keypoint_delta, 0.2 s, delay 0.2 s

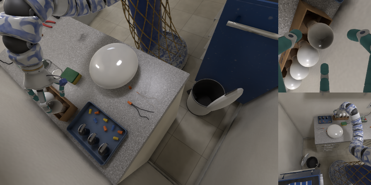R -462 423 166, -30 85 -43, -50 -53 -69, 87, tips 0 -52 147, 45 26 147, -45 26 146. Camera 1414, -19 91 37, 98 21 0

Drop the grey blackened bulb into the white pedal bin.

R485533485500503503496497497t500501500i500500500m500500500
